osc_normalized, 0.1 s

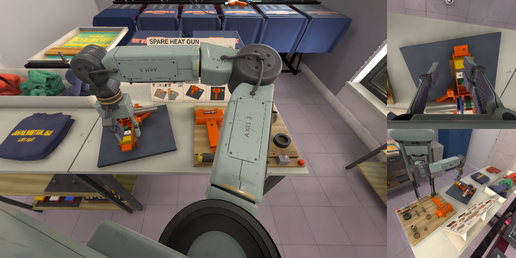R 465 356 118, -1 -1 -100, -44 90 -1, 46. Base. Head 20 50. Camera 228 27 536, 60 22 -77, 34 -94 0

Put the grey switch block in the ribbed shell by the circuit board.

[0.038, -0.163, -0.004, 0.002, -0.002, -0.253, 0.08, 0.000, 0.000, 0.000, 0.000, 0.000]
